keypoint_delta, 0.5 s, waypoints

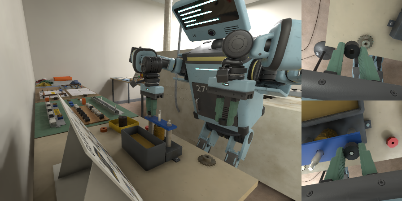R 5 217 671, 0 100 0, -59 0 81, 25. L 222 160 433, -2 100 1, -59 -2 81, 26. Base. Camera 369, 0 24 97, 100 -2 0

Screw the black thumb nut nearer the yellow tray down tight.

R500497500509500489491500510 L498500501505500492496500510 B500500500
